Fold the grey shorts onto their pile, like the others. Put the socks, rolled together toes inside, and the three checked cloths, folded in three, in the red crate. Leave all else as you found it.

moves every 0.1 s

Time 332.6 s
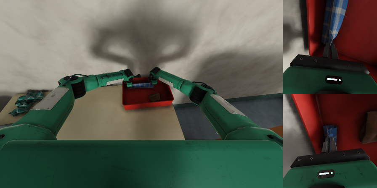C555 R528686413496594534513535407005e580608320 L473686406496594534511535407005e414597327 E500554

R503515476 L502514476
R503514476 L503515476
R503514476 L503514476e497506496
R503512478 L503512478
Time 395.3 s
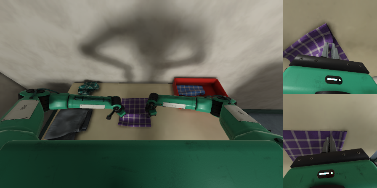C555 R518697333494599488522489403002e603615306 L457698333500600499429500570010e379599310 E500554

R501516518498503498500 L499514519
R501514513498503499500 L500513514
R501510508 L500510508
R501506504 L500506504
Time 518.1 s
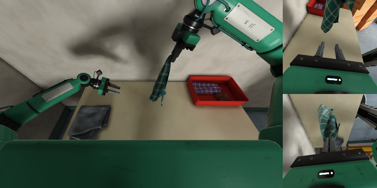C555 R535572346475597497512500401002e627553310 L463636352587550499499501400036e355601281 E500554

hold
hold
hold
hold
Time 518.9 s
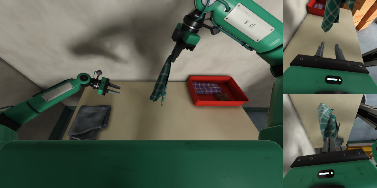C555 R535572346475597497512500401002e627553310 L463636352587550499499501400036e355601281 E500554

hold
hold
hold
hold
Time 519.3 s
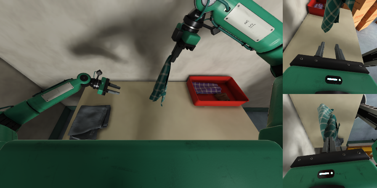C555 R535572346475597497512500401002e627553310 L463636352587550499499501400036e355601281 E500554

hold
hold
hold
hold
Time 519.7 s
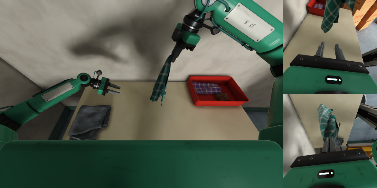C555 R535572346475597497512500401002e627553310 L463636352587550499499500400036e355601281 E500554

hold
hold
hold
hold
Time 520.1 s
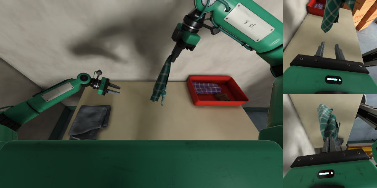C555 R535572346475597497512500401002e627553310 L463636352587550499499501400036e355601281 E500554

hold
hold
hold
hold
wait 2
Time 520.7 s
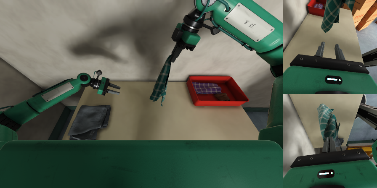C555 R535572346475597497512500401002e627553310 L463636352587550499499500400036e355601281 E500554

hold
hold
hold
hold
R501499499501499500500 L501499499
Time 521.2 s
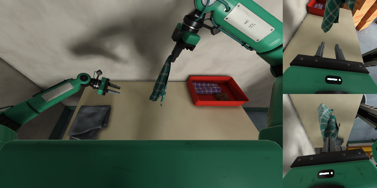C555 R535572346475597497512500401002e627553310 L463636352587550499499501400036e355601281 E500554

R501499499501496500500 L503499499
R500499498502493501500 L505499500500500499500
R500499498503490501500 L507498501
R501499499504486500500 L508497501500500499500
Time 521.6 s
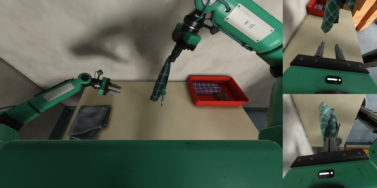C555 R535572346475597497522503402002e627553310 L464636352587549499499500400036e356602282 E500554

R501499499505482500500 L509497501500500498500
R500499499506478501500 L510498501
R500499498506475501500 L510498501500500499500
R501499498506473501500 L510497502500500498500
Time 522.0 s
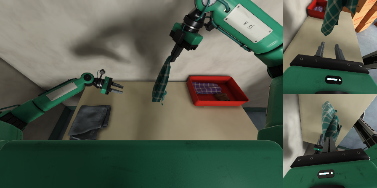C555 R535572346475597497551511415002e626555311 L469635353588547499498500400036e359604284 E500554

R501500499507472501500 L509497502e505502507
R500499499507472501500 L509497501500499498500e505501507
R500499498507472501500 L510497501
R500499498507473501500 L510498501500500498500
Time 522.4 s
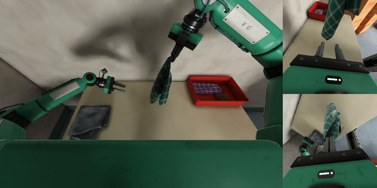C555 R535572346475597497581519444002e625557312 L472634354589545499499500400036e360604286 E500554

R500499498507473501500 L510497501
R500499499508472501500 L510498501500500499500
R501499499508472501500 L510498501500500498500
R501499498507472501500e499502502 L510497502
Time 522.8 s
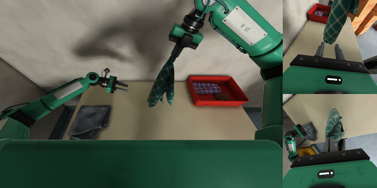C555 R535572346475597498596524484002e625559312 L477633355591542499499500400036e363606288 E500554

R500499498507472501500e502492498 L509497502500500498500
R500500498507472501500 L509497501
R500499499507473501500 L510498501500500499500
R500499499507473501500 L510497502501500498500
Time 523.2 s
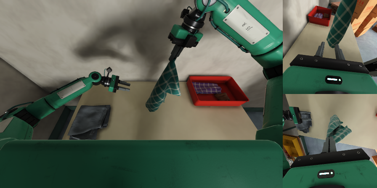C555 R535572346475597497593525526002e625557312 L481632356591540499499500400036e365608290 E500554

R501499499507472501500e497502502 L509497502
R500499498507472501500 L509497501500500498500
R500499498507472501500 L510497501
R500500498507472501500e501498499 L510498501500500499500
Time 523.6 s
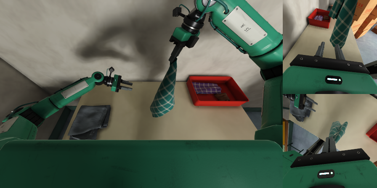C555 R535572346475597497577522560002e625559312 L484632357593538499499500400036e368610292 E500554

R501499499507472501500e502491498 L509497501500500498500
R501499499507472501500 L509497501
R500499499507473501500 L509498501500500498500
R500499499507473501500 L509498502
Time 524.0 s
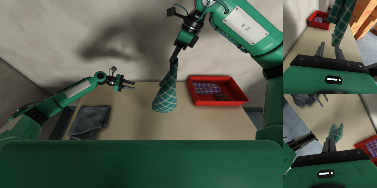C555 R535572346475597497541513590002e625558312 L489631358594535499499500400036e371612293 E500554

R500499499507474501500 L510497502500500498500
R500499498506477501500 L510496501
R500499498505480500500 L509497501500499499500
R500499498504483500500 L508498501501499499500
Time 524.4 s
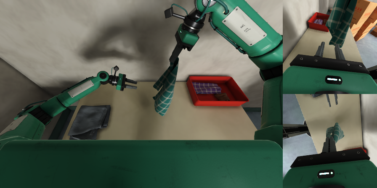C555 R535572346475597497507505600002e624560312 L493630360594533499499500400036e374613295 E500554

R500499498503487500500 L507498501501500498500
R500499499502492500500 L505498500
R500499499502495500500 L503498500
L501499499
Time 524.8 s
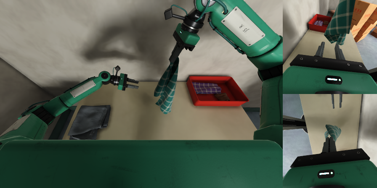C555 R535572346476597497493501600002e624560313 L495630360595532499499500400036e376614296 E500554

hold
hold
hold
hold
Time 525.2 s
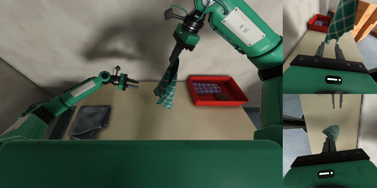C555 R535572346476597497492501600002e624560313 L495630360595532499499500400036e376614296 E500554

hold
hold
hold
hold
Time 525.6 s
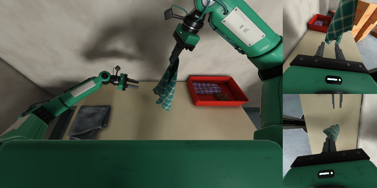C555 R535572346476597497492501600002e624560313 L495630360595532499499500400036e376614296 E500554

hold
hold
hold
hold
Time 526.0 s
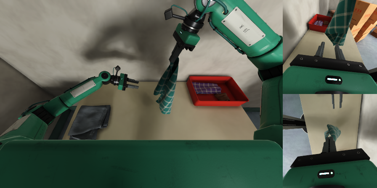C555 R535572346476597497492501600002e624560313 L495630360595532499499500400036e376614296 E500554

hold
hold
hold
hold
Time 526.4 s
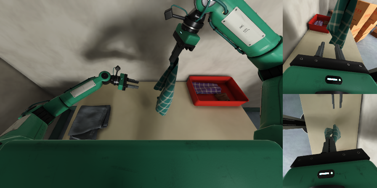C555 R535572346476597497492501600002e624560313 L495630360595532499499500400036e376614296 E500554

hold
hold
hold
hold
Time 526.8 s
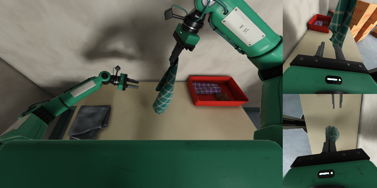C555 R535572346476597497492501600002e624560313 L495630360595532499499500400036e376614296 E500554

hold
hold
hold
hold
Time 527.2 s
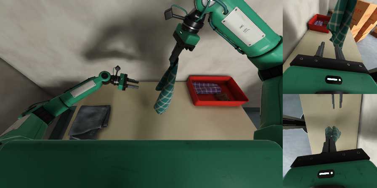C555 R535572346476597497492501600002e624560313 L495630360595532499499500400036e376614296 E500554

hold
hold
hold
hold
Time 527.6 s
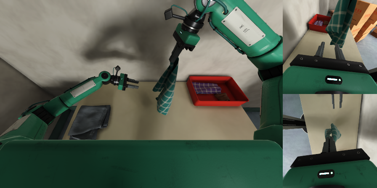C555 R535572346476597497492501600002e624560313 L495630360595532499499500400036e376614296 E500554

hold
hold
hold
hold
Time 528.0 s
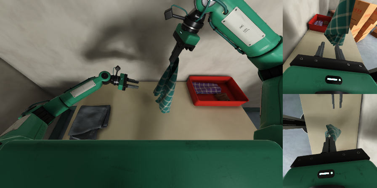C555 R535572346476597497492501600002e624560313 L495630360595532499499500400036e376614296 E500554

hold
hold
hold
hold
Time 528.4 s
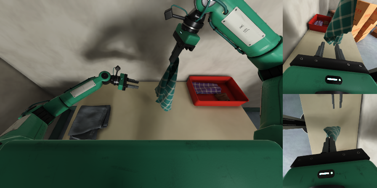C555 R535572346476597497492501600002e624560313 L495630360595532499499500400036e376614296 E500554

R500499498500499500500
R500499499500498500500e501495500
R500500500501496499500e501491499
R500501502502493497500e498486501
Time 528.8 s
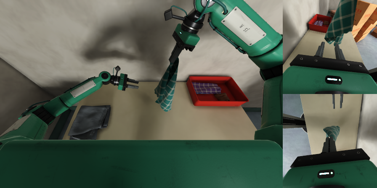C555 R535573346476597497490501600002e624558312 L495630360595532499499500400036e376615296 E500554

R499502503502489495500
R499501505503486494500e491487506
R499502506503485493500e492483505 Le501498503
R499502505503485493500e492480504
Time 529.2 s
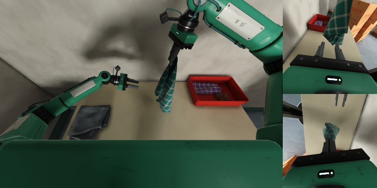C555 R535573349484599497474499596002e622551314 L495630360595532499499500400036e375614296 E500554

R500503505504484493500e493482503 L500499499500500500500
R501503505504484493500e493481502
R501502505503484493500e493482502
R500502505503484493500e491487504
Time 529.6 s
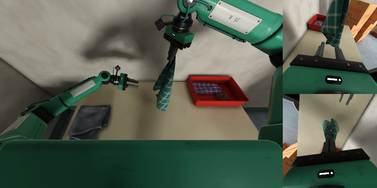C555 R535575352496600499449499586002e619543315 L495630360595532499499500400036e375614296 E500554

R500502506504484494500e491494505
R501502506505485494500e494491502
R501502506506485495500e497487499
R500502505506484496500e497492500 L501498498
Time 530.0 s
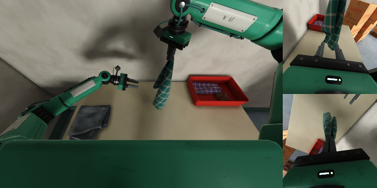C555 R535576355505600506430499572002e617538315 L495630360595532499499500400036e375614296 E500554

R500502505506484496500e498498501
R500503506506484496500e499501501
R500503506506484496500
R500503506506484496500
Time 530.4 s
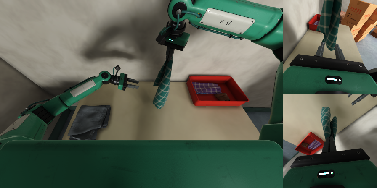C555 R535578358508598516415498553002e616537315 L495630360595532499499500400036e375614296 E500554

R500502505506484496500
R500502504506486497500
R500502503505488498500
R500501502504491498500
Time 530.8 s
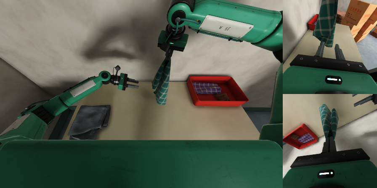C555 R535579361508596526406499534002e617538315 L495630360595532499499500400036e375614296 E500554

R501500501502495498500
R500499499501498499500
R500499499
hold
